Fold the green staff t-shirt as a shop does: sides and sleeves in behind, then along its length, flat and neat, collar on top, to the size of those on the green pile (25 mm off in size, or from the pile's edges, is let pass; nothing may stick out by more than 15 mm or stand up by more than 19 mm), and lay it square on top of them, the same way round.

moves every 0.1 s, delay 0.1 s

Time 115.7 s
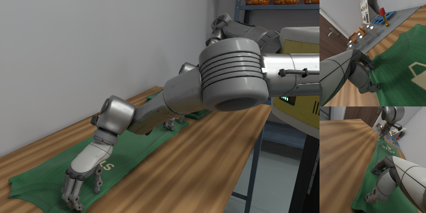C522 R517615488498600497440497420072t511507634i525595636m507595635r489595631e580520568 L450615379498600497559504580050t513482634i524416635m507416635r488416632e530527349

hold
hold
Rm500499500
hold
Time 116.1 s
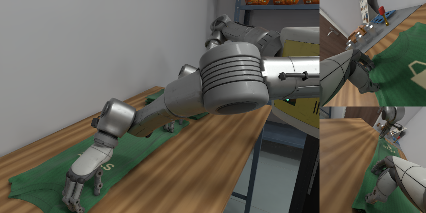C522 R517616488498600498441497420072t511506634i525595636m507595635r489595631e578520568 L450616379498600497559503581049t513482634i524416635m507416635r488416632e530528349

Rt500501501 L502502499
R502498501t500502501 L502498499e501497502
R502493501 L501494500
R501486501 L501487500
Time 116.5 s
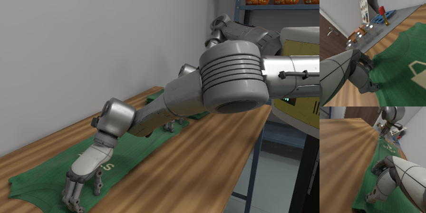C522 R517615488498600498440497420071t511507634i525595636m507595635r489595631e579520568 L450615378498600497559503581049t513482634i524416635m507416635r488416632e530528349

R501480500t500502500i500499500m500499500r500497500 L502481501
R501478500t500507500i499496500m500498500r500494500e509491500 L501478501
R499479501t500509500i499494500m500497500e510497501 L500480503t500501500
R495482504t500497499i500501500m500501500r500503500e507499501 L499484507
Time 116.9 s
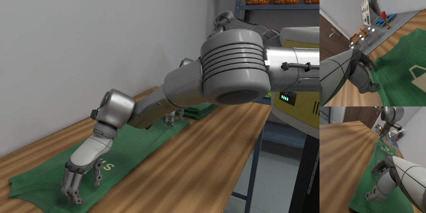C522 R517608489498600497440496420064t512512635i525592636m507593635r489591631e582516568 L450608379498600497559504581050t513482634i524416635m507416635r488416632e530523348

R492485506t499495499i501503500m500501500r500504500e503500500 L497486511t500502500i500499500m500498500r500499500
R488486509e503501501 L495487515t500501500
R485487511t500499500i500499500m500499500r500499500e500503500 L494489519t500501500i500498500r500498500
R481489514e497505500 L493490524t500502500i500498500m500499500r500498500
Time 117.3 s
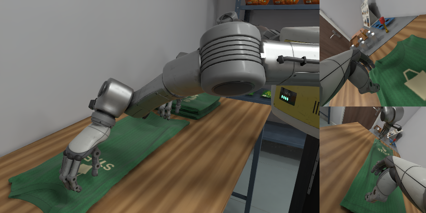C522 R512602492498600497440496420068t512509634i525593636m507593635r489594631e586516569 L448603385498600497559504580052t513483634i524415635m507414635r488415632e530521352

R479490516t500502500i500499500m500498500r500498500e495508500 L492491527m500499500
R478492516t500503500m500499500e495509501 L492494527t500502500i500498500m500498500r500498500
R480495515t500508500i500497500m500498500r500499500e491508499 L492496525
R484497512t500501500i500501500m500499500e493506500 L494497520t500502500i500498500m500498500r500498500
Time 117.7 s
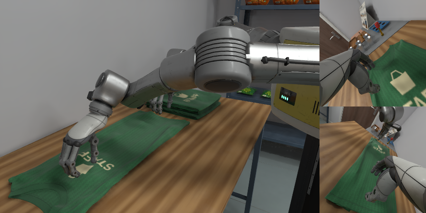C522 R503599498498600497440496420065t512511634i525592636m506592635r489592631e586520570 L445600396498600497559503581056t513485634i525413635m507413635r488412632e530523363

R489498508i500499500e493503499 L496498514
R494498504e494501499 L499498507
hold
hold
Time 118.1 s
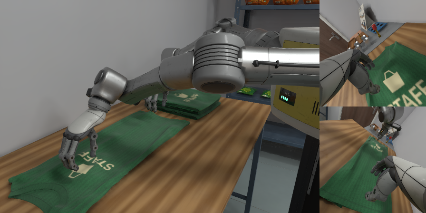C522 R498598502498600497440496420063t512512634i525591636m506591635r489592631e584522570 L443600401498600497559504581059t512487634i525412635m507412635r488411632e530526372

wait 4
R502499499
hold
hold
hold
R501499499
R500499499
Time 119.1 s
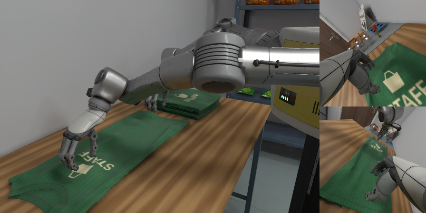C522 R499599502498600497440496420063t512512634i525591636m506591635r489592631e584522570 L443600401498600497559504580059t512487634i525412635m507412635r488411632e530526372

R498499500
R496500501499501500500e496504500
R494500502499502500500e495509500
R492501502499502501500e495508500
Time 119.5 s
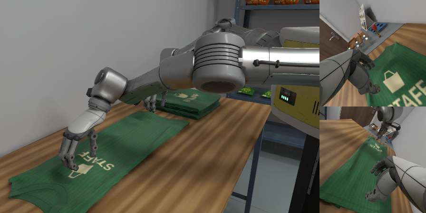C522 R497599502498600496440496420063t512512634i525591636m506591635r489592631e583522569 L443600401498600497559504580059t512487634i525412635m507412635r488411632e530526372

R490502502499502501500e494509500
R488502501498502501500e491512499
R486502500498502500500e489515499
R485504500498502500500e489515499
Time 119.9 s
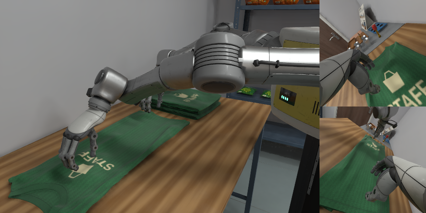C522 R492600503497600494437494422063t512512634i525591636m506591635r489592631e581527570 L443600401498600497559504580059t512487634i525412635m507412635r488411632e530526372

R483504498497502500500e486518498
R481504496497502500500e484517497
R480504493497502500500e481518495 Le500506503
R479505491497501500500 Le501502504
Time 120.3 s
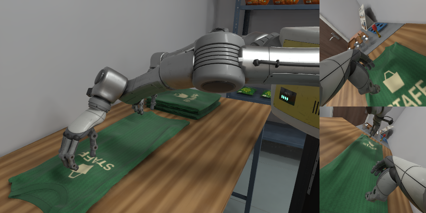C522 R484603502498600490435491424063t512512634i525591636m506591635r489592631e575534569 L443600401498600497559504580059t512487634i525412635m507412635r488411632e530526372

R477503488497500500500
R476503485e474518491
R475502482498499500500e471515489
R475500480498498500500e468510487
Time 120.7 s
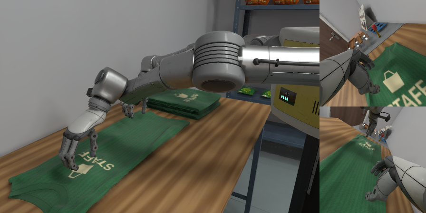C522 R474605496499599487435490425063t512512634i525591636m506591635r489592631e566541566 L442600401498600497559504580059t512487634i525412635m507412635r488411632e530526372

R475499478498498500500e469511486
R475497477499498500500e469508485
R475495476500497500500e467504483
R476493475501497501500e467500482
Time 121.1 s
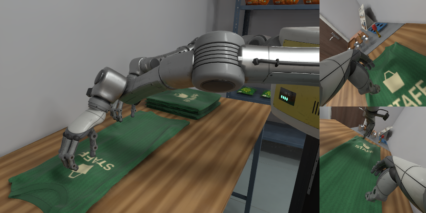C522 R462605487501599485438489423063t512512634i525591636m506591635r489592631e553544560 L442600401498600497559504580059t512487634i525412635m507412635r488411632e530525372

R477491476502497501500e468498481
R478489476502496501500e470496481
R480488477503496501500e470493480
R481487479503497502500e473491481
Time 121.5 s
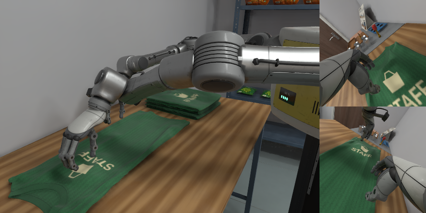C522 R452602478502599487442491419063t512512634i525591636m506591635r489592631e540543553 L442600401498600497559504580059t512487634i525412635m507412635r488411632e530525372

R483486481503498502500e476491482
R485485483503498502500e480490484
R486485486503498502500e481490484
R488486488503498502500e483491485
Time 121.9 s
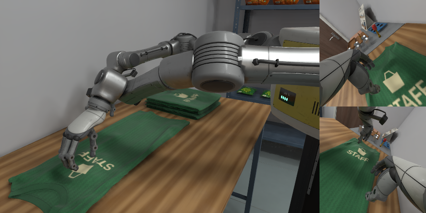C522 R445596470500600492445494417063t512512634i525591636m506591635r489592631e530538546 L442600401498600497559504580059t512487634i525412635m507412635r488411632e530525372

R490488490503498501500e486490487
R492489492503499501500e488491489
R495491493502499502500e492495492
R497493495e494498494
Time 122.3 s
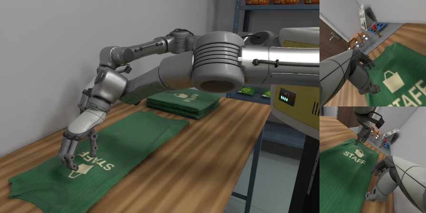C522 R440592467499600496447496415063t512512634i525591636m506591635r489592631e525533541 L442600401498600497559504580059t512487634i525412635m507412635r488411632e530526372

hold
R501498499
hold
hold
hold
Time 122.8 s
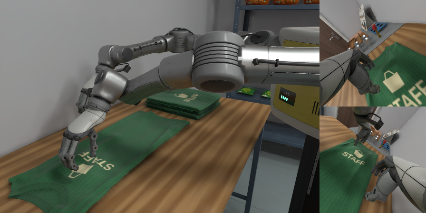C522 R439591466498600497448496415063t512512634i525591636m506591635r489592631e524532540 L442600401498600497559504580059t512487634i525412635m507412635r488411632e530525372

hold
R501499499 L505499502
Rt500499500 L510499504t500501500i500499500m500499500r500499500
R501500499 L515499508500499500500
R500500498t500499500i500501500m500501500 L519498510500498500500t500501500i500499500m500499500r500498500
R500501498 L523499513500498500500i500499500m500499500
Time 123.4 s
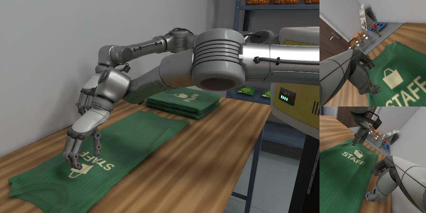C522 R439591466498600497448496415064t512511634i525591636m506591635r489592631e524532540 L445600403498600497559504581060t512487634i525411635m507411635r488410632e530524371

R500502498t500499500r500501500 L525499515501498500500t500502499i500498500m500498500
R500504498 L525500516500497500500t500502499r500499500e502495506
R500505498t500499500 L524499516t500501500e502494509
R500505498 L524500516500498499500t500501500m500499500r500499500
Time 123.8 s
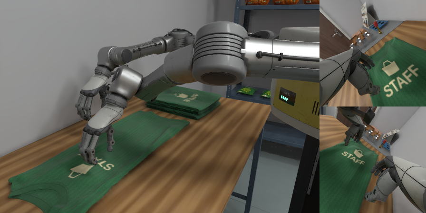C522 R438593465498600496448496415065t512510634i525592636m506592635r489592631e523533539 L455600409497600497556504583063t512489633i525409635m507409635r488409632e530520370

R500506498501500500500 L524500516i500499500
R501507498 L522500515500498499500t500501500r500499500
R501507498t500499500i500501500m500501500 L521500515m500499500
R500507498 L521501516i500499500
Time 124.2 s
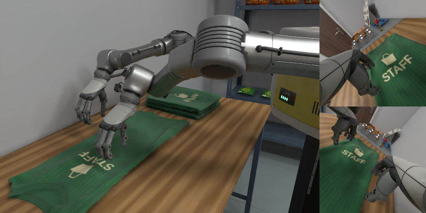C522 R438596465498600497448497415066t512510634i525592636m506592635r489593631e522535538 L464600416498600497554504584065t512490634i525409635m507408635r488408632e531518373

R500508498 L521501516500499500500
R500509497 L519501515
R500509498 L519502516500499499500
R501509498 L518503516
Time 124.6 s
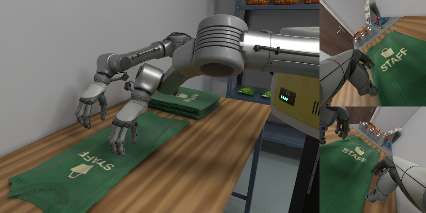C522 R437600464499600497448497415067t512509634i525592636m507593635r489593631e521537537 L472601423497600497553504585066t512490634i525408635m507408635r488408632e531518376

R501510498 L518504517e501514508
R501511497 L518508518e499529506
R500513497 L518514517e500530507
R500515498 L514519513
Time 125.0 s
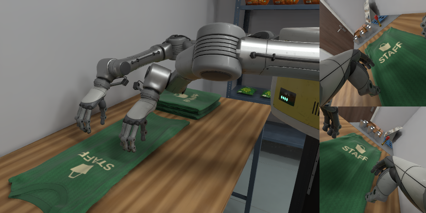C522 R437604464498600497448497415067t512509634i525592636m507593635r489593631e521539536 L479603430498600496552504585066t512490634i525408635m507408635r488408632e531524379

R501517499 L510521509
R501517499 L505519505
R502518499 L502518501
R501515499 L501515499
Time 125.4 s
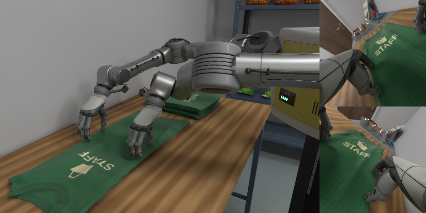C522 R437612463499600497448497415067t512509634i525592636m507593635r489593631e520543535 L483612435499600496552504585066t512490634i525408635m507408635r488408632e532531382

R501511499 L502511499
L502506499
R502504500
Lt500502501
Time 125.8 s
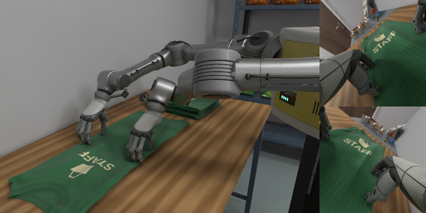C522 R437616463498600498448497415067t512509634i525592636m506593635r489593631e520546534 L483616435498600497552503585066t512490633i525408635m507408635r488408632e532534383

R502504500
Rt500502500i500499500m500498500r500498500 Lt500499501i500502501m500501501r500501500
Rt500505500m500499500r500496500 Lt500495500i500503500m500501500r500504500
Rt501512500i499494500m500497500r500495500 Lt501489499i500506500m500502500r500506500
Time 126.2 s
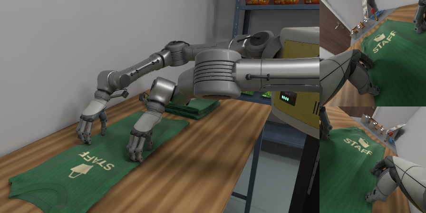C522 R437616463498600498448497415067t512509634i525592636m507592635r489592631e520546534 L483616435499600498552503585065t512490634i525408635m507408635r488408632e532534382

Rt501519498i499490499m500495499r500496500 Lt501482498i500509499m500504499
Rt501520498i499490499m500494499r500497500 L501504499499500501500t501480498i500510500m500506500r500503500
Rt501518498i500491499m500493499r500495500 Lt501483498i499509499m500507499r500504500
Rt500508500m500494500r500493500 L500503498t500492500i500506500m500506500r500506500
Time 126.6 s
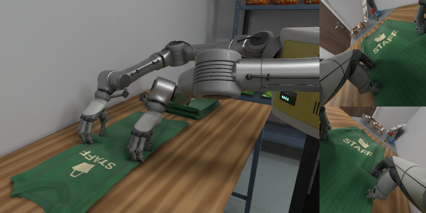C522 R437616464498600498448497415047t514523633i524584635m506588635r489587631e520546534 L483616435499600498552503585047t514478633i525416635m507412635r488414632e532535382

Rt499502500i500497500r500495500 Lt499498500i500503500m500503500
Rt498494501i500501500m500500501r500500501 Lt498505501i500499501m500500501r501500500
Rt498489502i500505501m500502501r500504500 L501503499t498510501i500495500m500498500r500496500
Rt498487502i501506501m500503501r500505500 Lt498512501i500494500m500498500r500495500
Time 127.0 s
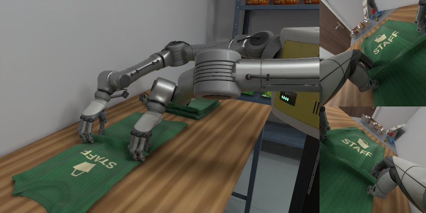C522 R437616463498600497448497415036t515529632i524580635m506583635r489581631e520546534 L483616435498600497552503585037t515472633i524421635m507417635r488419632e532535382

Rt498486502i501505501 Lt498513501i501494500
Rt498486501i501504500m500502500 Lt498513502i501495501m500498501
Rt498487501m500502500 Lt498513502
Rt498488500i500502500 Lt498512501m499499501
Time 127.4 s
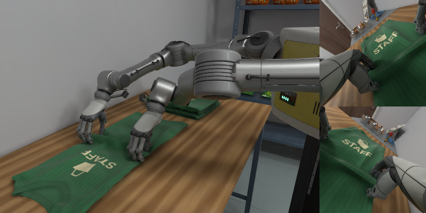C522 R437616463498600497448497415048t514521634i525585636m506585635r489586631e520546534 L483616435498600497552503585048t514479633i525415635m507415635r488414632e532535382

Rt500499500i500499500m500499500r500496500 Lt499503501i499500500r500503500
Rt501509499i499495499m500497499r500494500 Lt500493499i499504499m500502499r500505500
Rt501517498i499491499m500495499 Lt501486498i499508499m500504499
Rt502521497i499490499m500495499 Lt501481497i499511499m500506499
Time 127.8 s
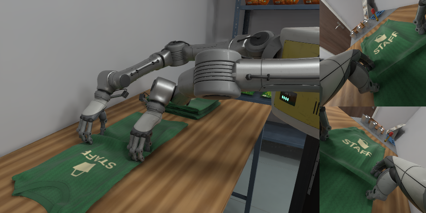C522 R437616463498600498448497415052t513517634i525585635m506585635r489583631e520546534 L483616435498600497552503585051t513481634i525414636m506414635r489417632e532534382

Rt501517497i500492499m500495499r500498500 Lt501483497i500509499m500505499r500502500
Rt500511498i500493499m500495500r500496500 Lt500487498i500508499m500505500r500504500
Rt499502500i500496500r500495500 Lt499496500i500505499m500504500r500506500
Rt498497502i500499501r500496500 Lt499502501i500503500r500505500
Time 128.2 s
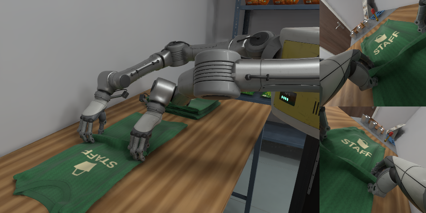C522 R437616463498600497448497415024t517537631i524575634m506579634r489579631e520546534 L483616435498600497552504585025t517463631i524423634m506421634r489420632e532535383

Rt498495502m500498501r500496500 Lt498505502r500505500
Rt498495502 Lt498505502i500501501m500501501
Rt498494501i500501500m500499500r500499500 Lt498507502i500500501r500500499
Rt498490502i500503500m500501500r500503500 Lt498510502i500498501m500500501r500496500
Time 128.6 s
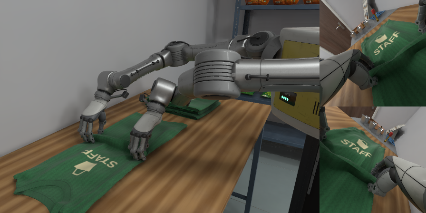C522 R437616463498600497448496415023t516536632i524574635m506577635r489573631e520546534 L483616435498600497552504585023t516463632i524425635m506423634r489427632e532535383

Rt498488502i501504501r500505500 Lt498512502i501497500m500499500r500494500
Rt498488502m500501501r500505500 Lt498512502i501497500
Rt498488502m500501501 Lt498512501i501497500m500499500
Rt499494501i500499500m500499500r500499500 Lt499508501i500500501m500501500r500502500
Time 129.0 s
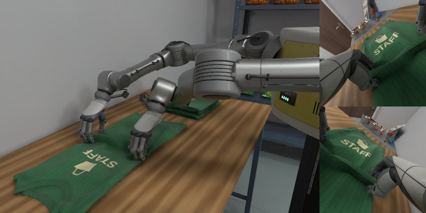C522 R437616463498600497448496415031t515530633i525577635m506578635r489578631e520546534 L483616435498600497552504585029t516469633i525424635m506422635r489422631e532535383

Rt499496501m500498500 Lt499501501i500501500m501500500r500505500
Rt500501500i500498499r500497500 Lt500493500i499504500m500502500r500505500
Rt500505499i500495499m500498499r500494500 Lt501487497i499507498m500503499
Rt500510498i499493499m500497499 Lt501485496i499509498m500505499r500502500
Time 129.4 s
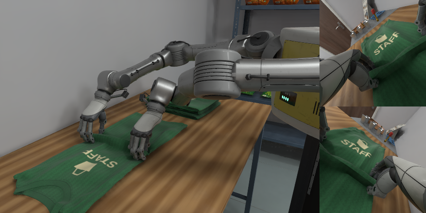C522 R437616463498600497448497415032t515528633i525576635m507577635r489576631e520546534 L483616435498600497552504585030t515470633i525424635m507423635r489426631e532535383

Rt501514497i499491499m500496499 Lt501487496i500508498m500505499r500502500
Rt501513497i499492498m500496499r500498500 Lt500492498r500502500
Rt500510497i499493498m500496499r500498500 Lt499494499i500505499m500503500r500502500
Rt500507498i500494498m500496499r500497500 Lt499494499i499505499m500503500r500502500
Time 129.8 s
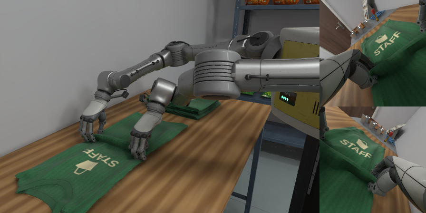C522 R437616463498600497448497415015t517540631i524569634m506573634r489571631e520546534 L483616435498600497552504585013t517458630i525430634m507427634r489428631e532535383

Rt499506499i500495499 Lt499493498i499506499r500502500
Rt499505499i500495499m500497500r500498500 Lt500493498m500504500r500502500
Rt499505499m500497500r500498500 Lt500492498i500507499r500502500
Rt499506498i499494499m500496500r500498500 Lt500492497m500504499r500502500
Rt499506498r500498500 Lt500492497i499507498m500504499r500502500
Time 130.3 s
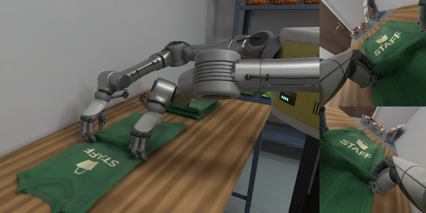C522 R437616463498600497448496415007t518543631i524565634m507569634r489567631e520546534 L483616435498600497552504585010t518457631i525432634m507429635r489432631e532535383

Rt499507498i499494499r500498500 Lt500491497i499507498m500505499r500502500
Rt500507498i500494498m500497499 Lt500491497
Rt500507498m500496499r500498500 Lt500491497
Rt500508497i500493498 Lt500491497i499507498r500501500
Rt500508497 Lt500491497
Rt500508497 Lt500491497i499508498
Rt500508497i499493498m500496499r500499500 Lt500491497
Rt500508497 Lt500491497
Rt500508497 Lt500490497
Rt500509497 Lt500490497m499505499
Rt500509497 Lt500490497r500501500
Rt500509497 Lt500490496i499508498
Rt500509497m499496499 Lt500490496i499509498r500501500
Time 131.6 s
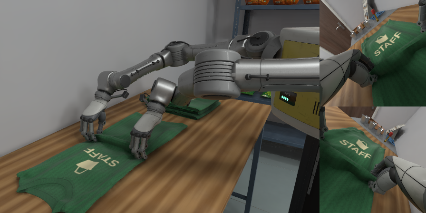C522 R437616463498600497448496415006t518544631i525564634m507567634r489563631e520546534 L483616435498600497552504585009t518457632i524433635m506431635r489435631e532535383

Rt500509497r500499500 Lt500490496r500501500
Rt500509497i499492498 Lt500489496
Rt500509497 Lt500489496m500505498
Rt500509497m500495499 Lt500489496
Rt500510497 Lt500489496
R502501500t500510497r500499500 L501501499t500489496m500505499
R501498499t500510496i499491497m500495498e497497497 L501498499501500499500t500489496
R500494498t500510496r500499500 L501494498t500489496r500501500
R500489498501500499500t500511496 L501489497t500488496i499509497
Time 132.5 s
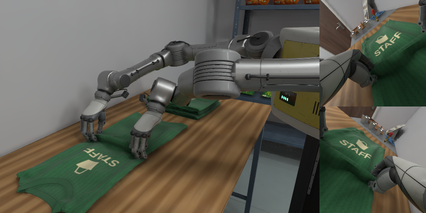C522 R437616463498600497448496415005t518544632i525564635m506566635r489561631e520545534 L483616435498600497552504585008t518457632i524433635m506431635r489436631e532534382

R500484496t500511496 L500484496501500500500t500488496m500505498
R499481495501500500500t500511496 L499482494501500499500t500488496
R499481494501500500500t500511496m500495499 L498482493501500499500t501488495r500501500
R498482494t500511496 L498483494t501488495i500509497
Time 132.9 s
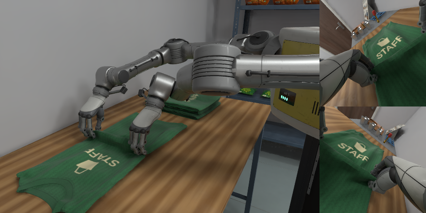C522 R436611462499600498448498415005t518544632i525564635m506566634r489561631e519542534 L482610433499600498552502585007t518456632i524434635m506433635r489437631e531531379

R497483493t500511496r500499500 L497483493t501488495
R497484492501500499500t500512496 L497484492t501488496e500488494
R496483491t501512496i499491497 L496484491501500500500t501488496
R496483490t501512496m500495498 L496483490t501488495
